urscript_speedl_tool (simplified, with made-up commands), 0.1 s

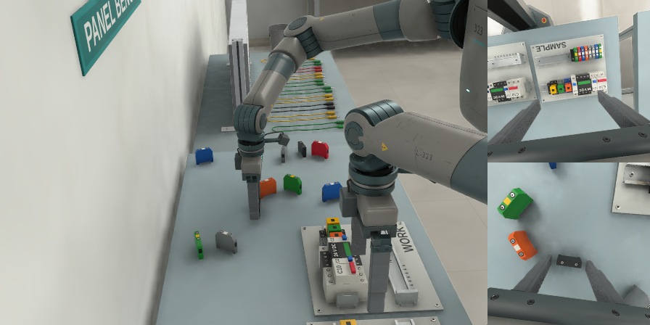R -18 810 1258, 0 100 0, -7 0 -100, 76. L 162 587 693, 0 100 0, 0 0 -100, 128. Base. Camera 834, -3 47 88, 100 6 0

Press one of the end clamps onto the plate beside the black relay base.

right: speedl(in_tool([0.000, 0.000, 0.000, 0.00, 0.00, 0.00]), a=5)
right: rq_move(104)
left: speedl(in_tool([0.000, 0.000, 0.000, 0.00, 0.00, 0.00]), a=5)
left: rq_move(0)
set_base([0.000, 0.000, 0.00])
